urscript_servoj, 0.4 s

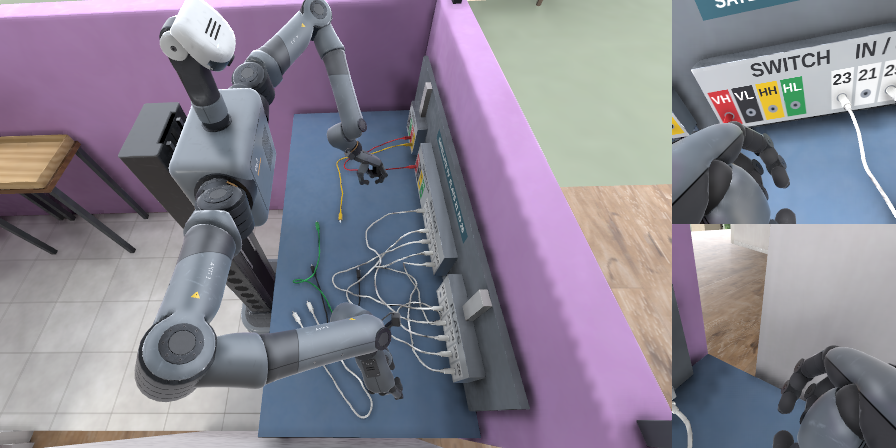R joints 91 111 -121 118 -135 55 -38, 443 -482 143, 40 11 -91, 9 -99 -8, 6, tips 17 31 108, 25 62 109, 6 44 75, -13 40 66. L joints 93 77 -120 131 -155 41 -47, 438 157 102, 3 -41 -91, -96 -27 9, 9, tips 18 -28 107, 25 -64 109, 6 -44 75, -13 -40 67. Torso joints 758. Base. Camera 334 -569 984, -3 53 -85, 100 -1 -4
servoj([1.5877, 1.9298, -2.1109, 2.0669, -2.3635, 0.9597, -0.6710]) # right
rq_move(239) # right
set_thumb([0.017, 0.031, 0.108]) # right
set_index([0.025, 0.062, 0.109]) # right
set_middle([0.006, 0.044, 0.075]) # right
set_ring([-0.013, 0.040, 0.066]) # right
servoj([1.6174, 1.3428, -2.1025, 2.2786, -2.6983, 0.7092, -0.8125]) # left
rq_move(231) # left
set_thumb([0.018, -0.028, 0.107]) # left
set_index([0.025, -0.064, 0.109]) # left
set_middle([0.006, -0.044, 0.075]) # left
set_ring([-0.013, -0.040, 0.067]) # left
set_torso([0.758])
set_base([0.000, 0.000, 0.0000])

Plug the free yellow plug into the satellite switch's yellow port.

servoj([1.5894, 1.9349, -2.1111, 2.0706, -2.3639, 0.9612, -0.6735]) # right
rq_move(240) # right
set_thumb([0.017, 0.030, 0.108]) # right
set_index([0.025, 0.063, 0.109]) # right
set_middle([0.006, 0.044, 0.074]) # right
servoj([1.3244, 1.2435, -1.9290, 2.1577, -2.8515, 0.5603, -1.0079]) # left
rq_move(230) # left
set_thumb([0.017, -0.028, 0.108]) # left
set_index([0.026, -0.065, 0.109]) # left
set_middle([0.006, -0.043, 0.074]) # left
set_base([0.000, 0.000, 0.0003])
